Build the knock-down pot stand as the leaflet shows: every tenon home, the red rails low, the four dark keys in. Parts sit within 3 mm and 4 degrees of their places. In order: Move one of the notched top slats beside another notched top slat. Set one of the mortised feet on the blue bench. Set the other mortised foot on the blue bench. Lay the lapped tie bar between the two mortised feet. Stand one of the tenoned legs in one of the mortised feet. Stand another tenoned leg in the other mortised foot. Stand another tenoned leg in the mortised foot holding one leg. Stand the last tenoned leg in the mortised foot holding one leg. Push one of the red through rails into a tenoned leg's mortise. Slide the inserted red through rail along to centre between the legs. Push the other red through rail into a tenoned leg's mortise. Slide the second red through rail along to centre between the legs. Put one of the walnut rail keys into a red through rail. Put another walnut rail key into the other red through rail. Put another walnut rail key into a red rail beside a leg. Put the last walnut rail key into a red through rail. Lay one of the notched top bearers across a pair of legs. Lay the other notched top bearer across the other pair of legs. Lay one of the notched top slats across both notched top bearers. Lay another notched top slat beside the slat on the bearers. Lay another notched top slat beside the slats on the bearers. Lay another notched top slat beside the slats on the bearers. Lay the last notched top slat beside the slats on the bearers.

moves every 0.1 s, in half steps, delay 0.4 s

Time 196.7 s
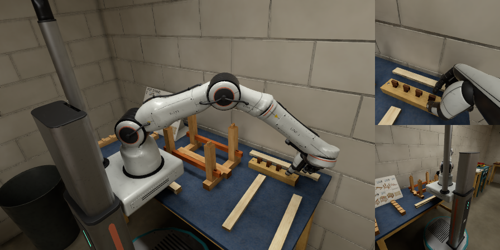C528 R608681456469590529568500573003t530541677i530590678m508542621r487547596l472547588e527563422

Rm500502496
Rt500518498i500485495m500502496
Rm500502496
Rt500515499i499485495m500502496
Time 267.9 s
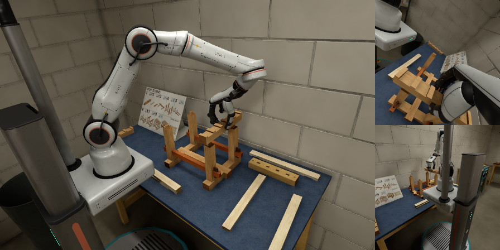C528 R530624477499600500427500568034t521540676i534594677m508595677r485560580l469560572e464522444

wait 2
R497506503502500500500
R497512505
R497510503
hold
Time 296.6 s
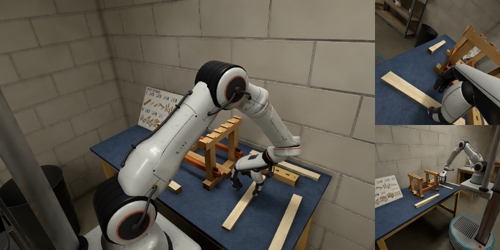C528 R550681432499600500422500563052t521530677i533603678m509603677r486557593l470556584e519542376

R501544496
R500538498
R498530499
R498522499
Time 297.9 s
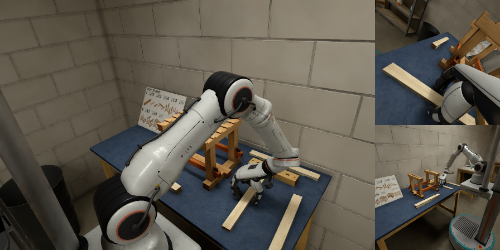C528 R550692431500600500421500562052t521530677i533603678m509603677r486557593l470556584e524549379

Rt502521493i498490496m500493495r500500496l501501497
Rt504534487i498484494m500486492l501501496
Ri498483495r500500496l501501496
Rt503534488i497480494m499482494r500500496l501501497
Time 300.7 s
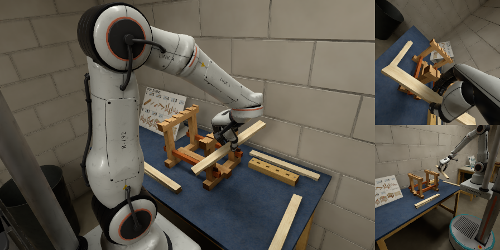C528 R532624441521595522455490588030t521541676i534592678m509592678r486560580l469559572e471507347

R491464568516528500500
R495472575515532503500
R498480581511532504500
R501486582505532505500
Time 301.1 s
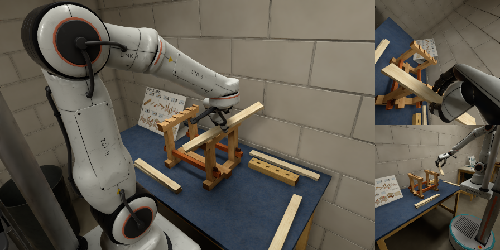C528 R527607451529591530473477594030t521541676i534592678m509592678r486560580l469559572e458506337

R501492582502532508500
R501492582500530510500
R502492580498528511500
R504490579497528513500
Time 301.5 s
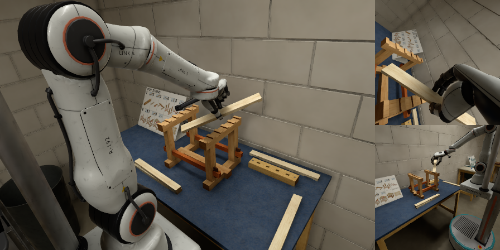C528 R526601467535588531496469595030t521541676i534592678m509592678r486560580l469559572e459506339

R503496575497526515500
R503500573497526515500
R504506569497524515500
R503508565497522515500
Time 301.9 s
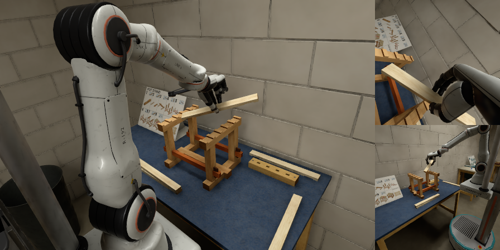C528 R525602484534591521521470593030t521541676i534592678m509592678r486560580l469559572e465507352

R504512561495522515500
R503514557496520517500
R502518551498518517500
R500518545499516515500
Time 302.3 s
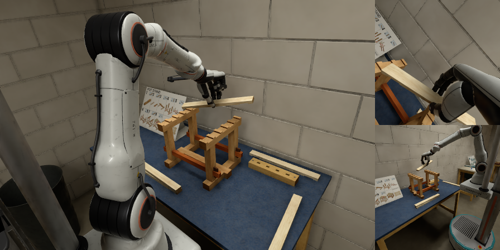C528 R525603500525596511543478588030t521541676i534592678m509592678r486560580l469559572e469512369

R499518539499514515500
R500518533499512515500
R500524527498510511500
R500530518500508508500
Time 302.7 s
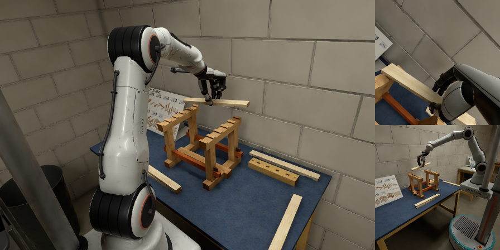C528 R524607512513599504558489581030t521541676i534592678m509592678r486560580l469559572e473519384

R501534512499506506500
R503534503500502502500
R501524498
R499510496
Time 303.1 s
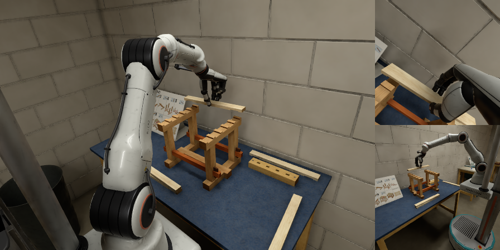C528 R523613520503600501567498575030t521541676i534592678m509592678r486560580l469559572e475527394

hold
hold
hold
hold
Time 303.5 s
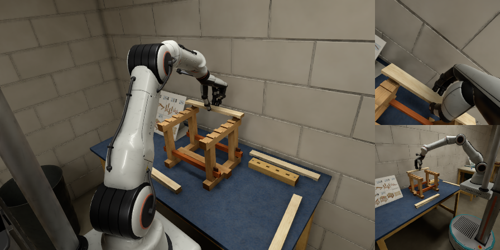C528 R523620522500600500568500573030t521541676i534592678m509592678r486560580l469559572e476531397

hold
R501494494
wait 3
R495510497
R493520496500502500500
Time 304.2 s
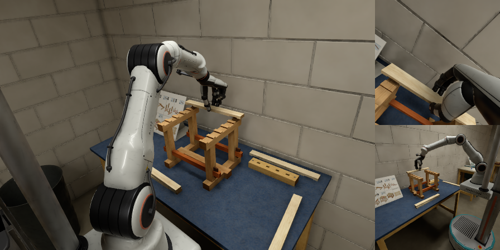C528 R523620522500600500568500573030t521541676i534592678m509592678r486560580l469559572e476530397

R494518493
R499502496
hold
hold
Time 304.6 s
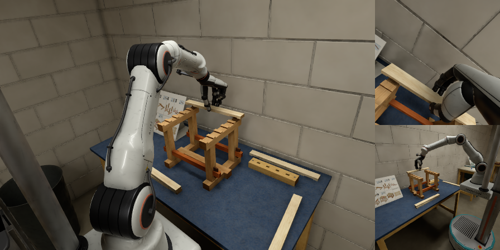C528 R523621522500600501568500573030t521541676i534592678m509592678r486560580l469559572e476530397

hold
R500500498
R501502498500500502500
R501506496
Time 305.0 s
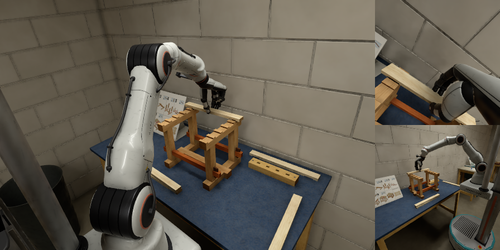C528 R522624522500600500569500572030t521541676i534592678m509592678r486560580l469559572e476531398

R501506496
R499508496
R499508496
R499508496
R499504496
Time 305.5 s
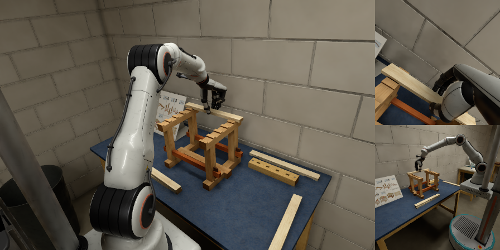C528 R522625522499600500569500572030t521541676i534592678m509592678r486560580l469559572e476531398

hold
hold
R500502498t502518495i499490497m500491497
Rt500501500i500499500m500499500
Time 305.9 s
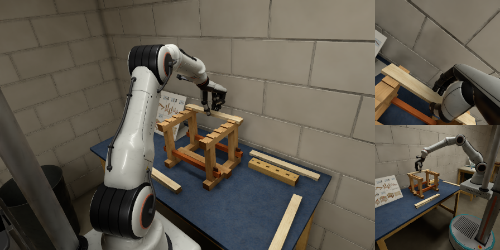C528 R522627522499600500569500572030t521541676i534592678m509592678r486560580l469559572e476531398

Rt500499500i500501500m500501500
Rt500499500i500502500m500502500
Rt500499500i500502500m500502500
Rt500498500i500503500m500503500
Rt500492500i500508500m500508500r500500504l500500503
Rt500493500i500506500m500506500r500498505l500498505
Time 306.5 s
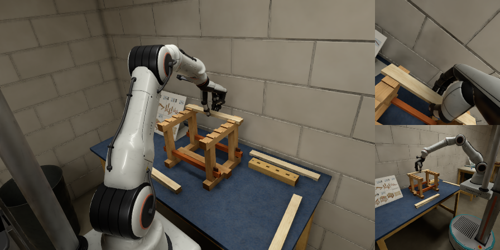C528 R522627522499600501569500572034t521539676i534593678m509594678r486560580l469559572e476532399

Rt500496500m500503500r500496506l501497508
Rr500498508l501498507
Rl500500504
Rr500501505l500500502
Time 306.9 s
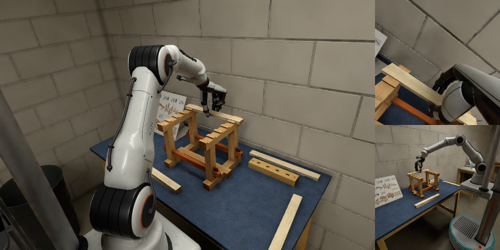C528 R522628522499600500569500572045t521534676i534600678m509600678r486560582l469559574e476532399

Rr500500503l501500502
Rr500500503l501500502
Rl501500502
R499484496l500499501
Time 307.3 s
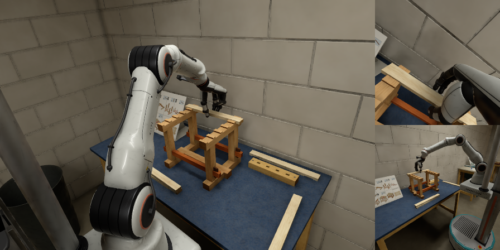C528 R522628522499600500569500572048t521532676i534601678m509601678r486557591l469556582e476532399

R499460496
R509440486
R525434467502500500500
R545444448502498500500
R562460430
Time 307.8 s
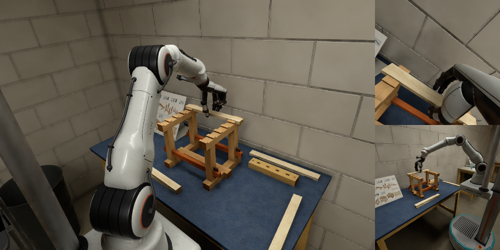C528 R522627522499600500569500572048t521532676i534601678m509601678r486557594l470556584e476531398

R568476424
R574486421500500500500
R576494422
R577504426
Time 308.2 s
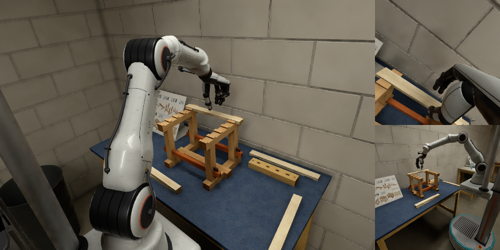C528 R528614516500600502569499573048t521532676i534601678m509601678r486557594l469555584e477525391

R579514432
R580526438496502501500
R579538444494502499500
R577550453494502501500
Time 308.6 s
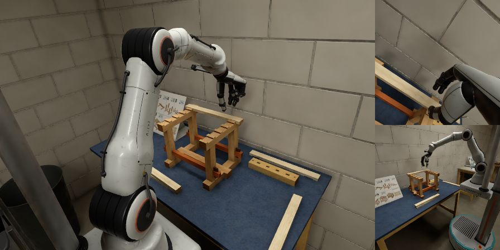C528 R543611500500600502568498573048t521532676i534601678m509601678r486557594l469555584e480519381

R575560460494502501500
R574566464494502501500
R571572469495500503500
R568574476495500503500
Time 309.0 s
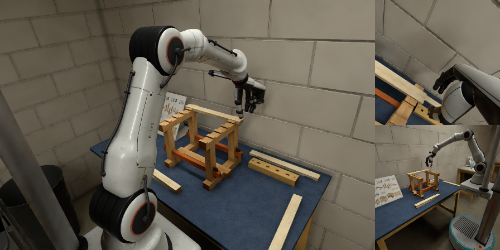C528 R561617487500600500568500573048t521532676i534601678m509601678r486557594l469555584e486520378

R567578478495500503500
R565582481497500503500
R562580483497500503500
R556578485497502503500
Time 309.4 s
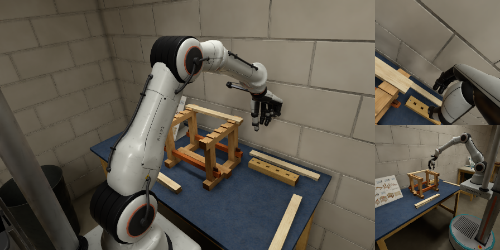C528 R577631479496600495569506573048t521532676i534601678m509601678r486557594l469555584e497527382

R549576489499500502500
R541570490499500502500
R531562493
R521558495500500500500
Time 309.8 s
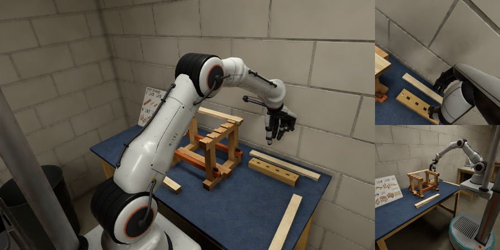C528 R591649475492599491568512572048t521532676i534601678m509601678r486557594l469555584e509539387

R510552498
R504544499
R500530500
R498512499
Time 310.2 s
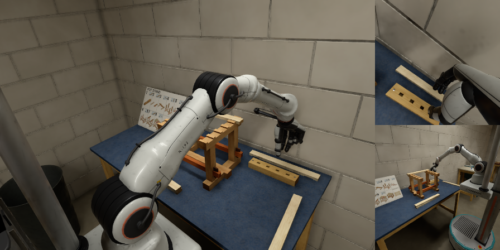C528 R600665473489599488568516572048t521532676i534601678m509601678r486557594l469555584e518553390

hold
hold
hold
hold
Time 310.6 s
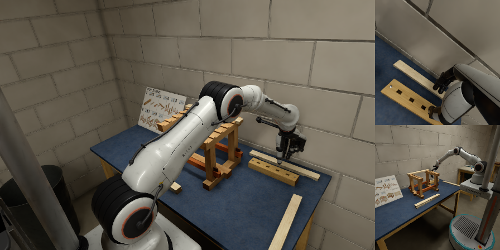C528 R602675472489599488567516572048t521532676i534601678m509601678r486557594l469555584e521559392

hold
R498498500
hold
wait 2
Rt507503501i500506500m500501500
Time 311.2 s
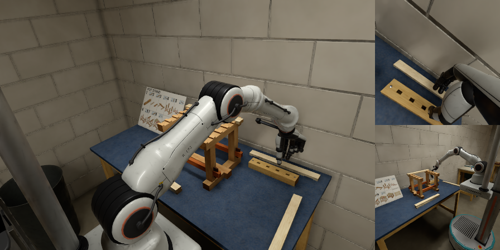C528 R602675472490599489567515572048t521532676i534601678m509601678r486557594l469555584e520559391

Rt541522497i502532499m500519504r500499507l501500502
Rt568550479i503564489m500558502r497513549l500499519
Rt565575455i504586465m498584489r491573576l490531557
Rt526585439i501560467m497583469r489634542l473592551
R498498499t490567448i500530477m497549473r492623498l471610515
Rt480536474i500515487m499523483r499566474l482577483
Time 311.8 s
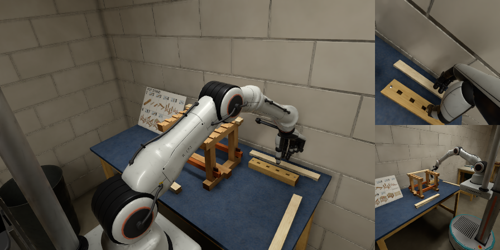C528 R601675473490599489567516572051t535537678i534612679m509606679r486557596l470555585e520559392

Rt488509496i500505496m499511493r501516488l497526484
Rt495494510i502497503m499479509r501494504l501503498
Rt490483519i502483513m499401505r505429521l505467518
Rt478476522i501476516m501364453r509371484l518409508
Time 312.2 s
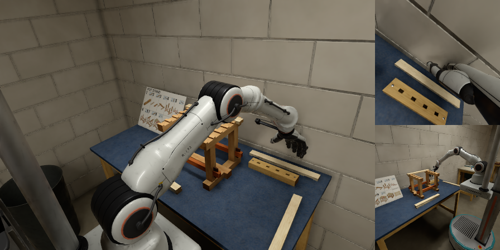C528 R600676472489599488567516572036t596634614i537689651m507692666r475680660l445640645e520558392

Rt468478516i502481512m502398419r509380429l524392461
Rt475484507i503486507m501464431r505439420l517430432
Rt488494502i502489505l510481445
Rt498497499m500500490l504500483
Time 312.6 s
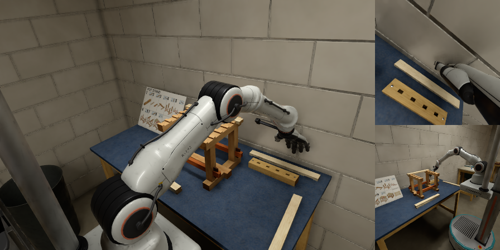C528 R601675473489599488568516572012t579637619i538684657m506657679r477671664l443658635e520559392

Rt500497500m500502493r500502492l502501494
R500500498
R500504498r500500497l500500497
R500510500r500501499l500500499
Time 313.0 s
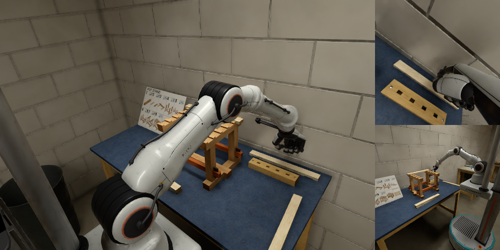C528 R601675473490599489568515572000t547614634i541661670m508555597r486551591l468552583e520559392

R498510500t499500500
R498510500l500501500
R500508498
R500508498
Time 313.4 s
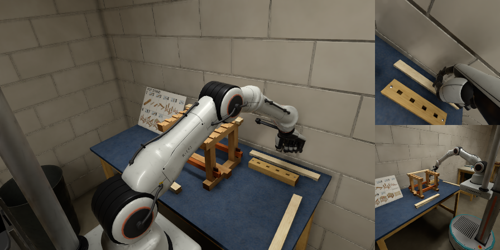C528 R601676473490599489567516572000t547611634i541656672m508557591r486553584l469553577e520559392

R500508500
R498510500
R498510499
R498510499
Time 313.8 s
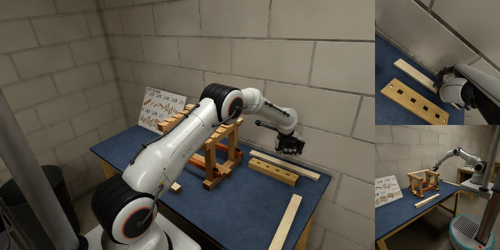C528 R601679473489599488567516572000t546611634i541656672m508557591r486554584l469553577e521561392

R500510498
R500508498
R500508498
R500508498
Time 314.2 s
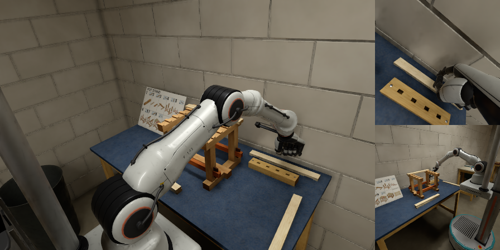C528 R601681473489599489567516572000t546611634i541656672m508557591r486554584l469553577e521562393

R500510498
R500510498
R498510499
R498508500
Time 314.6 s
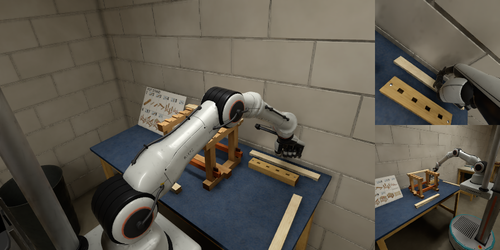C528 R601683473489599488567516572000t546611634i541656672m508557591r486554584l469553577e522564393

R498508500
R500510498
R500510498
R500510498
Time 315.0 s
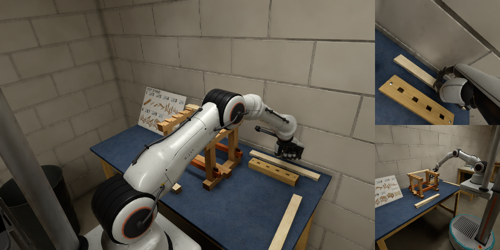C528 R601686473489599488567516572000t546611634i541656672m508557591r486554584l469553577e522565394

R500508498
R498510499
R498506499
hold
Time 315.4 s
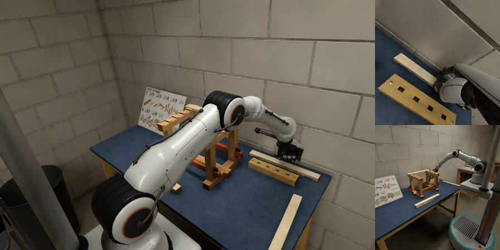C528 R601688473489599488567516572000t546611634i541656672m508557591r486554584l469553577e523567394

R500498498
hold
hold
R495494495497500505500
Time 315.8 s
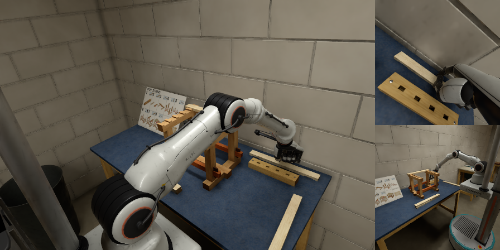C528 R601691473489599488567516572000t546611634i541656672m508557591r486554584l469553577e523568394

R491490490492500508500
R489486488490500511500
R489486486488500511500
R488488484488500511500i500499500
R487488487488500511500
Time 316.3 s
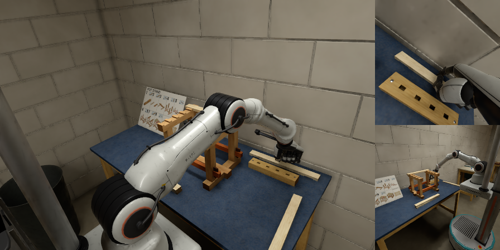C528 R600690473487598487567518572000t546611634i541657672m508557591r486554584l469553577e523569394

R487488487488500511500
R489488486488498511500i500499501
R491488488490498509500
R491490490492500508500i500498501
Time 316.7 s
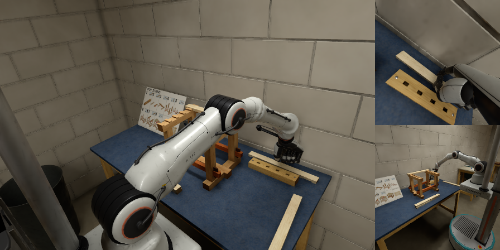C528 R598688470480596479565529570000t546611634i541657672m508557591r486554584l469553577e523570395

hold
hold
hold
R500482498
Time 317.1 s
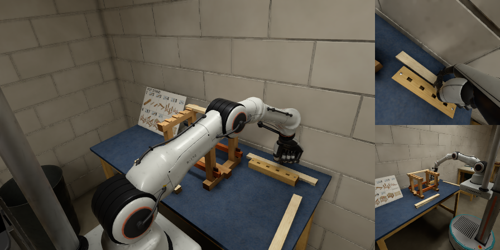C528 R595686467473592472563539568000t546611634i541657672m508557591r486554584l469553577e524573395

R500466500
R500456500
R500460500i500501500
R500466500
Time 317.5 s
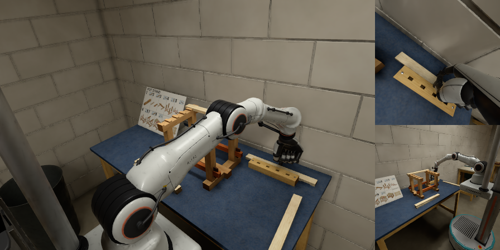C528 R595685466472591470562541567000t546611634i541655673m508557591r486554584l469553577e524575395

R500472498
R498482499
hold
hold
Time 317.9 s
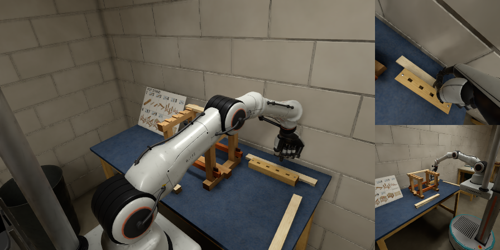C528 R595677467472591471562541567000t546611634i541656673m508557591r486554584l469553577e523571395

hold
hold
Rt500491511i499499500m500499506
Rt496461534i496497502m500500533r500500501
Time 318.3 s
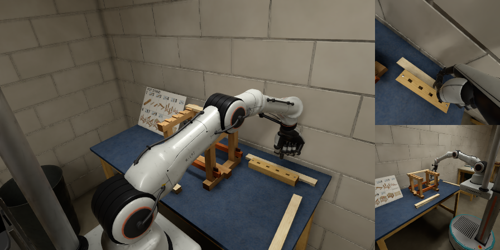C528 R595674467472591470562541567000t546611634i541656673m508557591r486554584l469553577e523569394

Rt487423544i494493504m500536574r500501505l501500502
Rt482401531i494490505m501582576l501501504
Rt481418509i497496502m501579547r500502507
Rt487448495m501549511l501500502
Rm501523500r499502504l501500502
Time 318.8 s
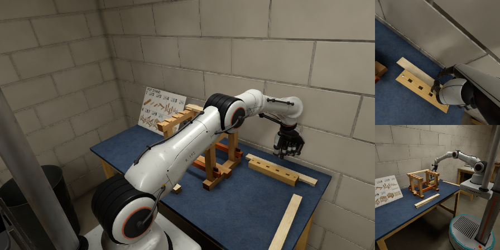C528 R595674467472591470562541567000t544587659i538654674m508554614r486554584l469553577e523569395

hold
Rt499497499l500501502
hold
Rl500501501
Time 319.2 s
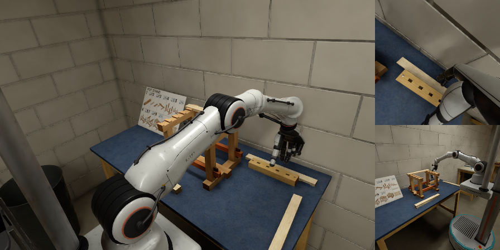C528 R595674467472591470562541567133t523490677i534649677m508639678r486556592l470554581e523569395

Rl500501501
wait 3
Rl501500500
hold
hold
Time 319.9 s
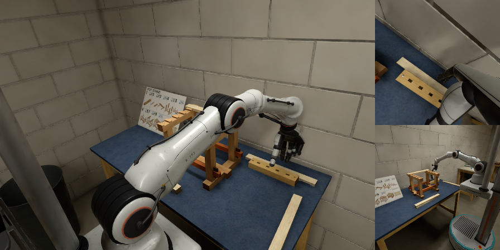C528 R595674467472591470562541567136t522484675i534649677m509649678r486557594l470555584e523569395

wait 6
R511496493498500492500t500510502i499491502m500495500
R524494488498500484500t500516501i499485501m500489499
R535490484496500476500t500515501i500486501m500488500
R542490480496500472500t500510499i500490499m500488500
R546490479497498468500t500510500i500490500m500487501
R552488476498496466500t500513500i500489500m500488500
R551488474500496465500t500513500i500488500m500488500
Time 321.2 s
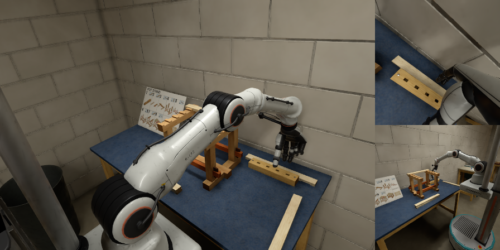C528 R599674465479593469565537566120t522497677i533636678m509641678r486557594l470555584e522567394

R553490471500494465500t500511500i500489500m500488500
R551494472500492467500t500510500i500488500m500488500
R547496473501492471500t500509500i500488500m500488500
R539504474503492477500t500509500i500490500m500488500
